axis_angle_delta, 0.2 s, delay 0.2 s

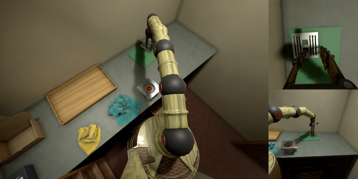R 896 -58 63, 5 -5 -100, -79 -62 -1, 54. Base. Head -6 65. Camera 44 185 927, 41 -5 -91, -11 -99 0

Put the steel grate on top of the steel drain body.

position: 0.1 -0.2 -1.9; rotation: -0.06 0.18 0.98 0.5
base: 0.0 0.0 0.0
